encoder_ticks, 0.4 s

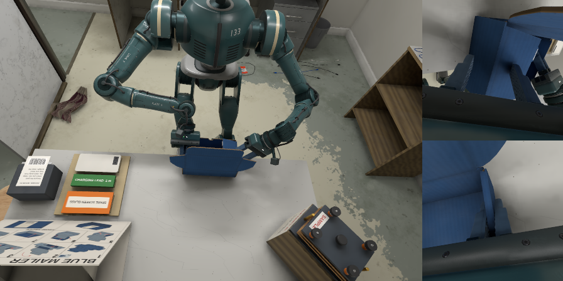R joints 64 36 -89 117 23 -83 86, 486 -104 836, 67 -1 -74, -1 -100 1, 8. L joints 37 41 -38 103 82 -73 42, 473 113 868, 14 -67 -73, 0 -74 68, 58. Torso joints 352. Base. Camera 908 -82 1687, -52 9 -85, 0 99 10
2779,2456,1038,3384,2311,1098,3027,8,2470,2513,1617,3224,2981,1218,2527,58,352,0,0,2048

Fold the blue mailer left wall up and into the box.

2778,2454,1036,3382,2309,1100,3026,5,2546,2470,1518,3254,2799,1145,2653,45,352,0,0,2048
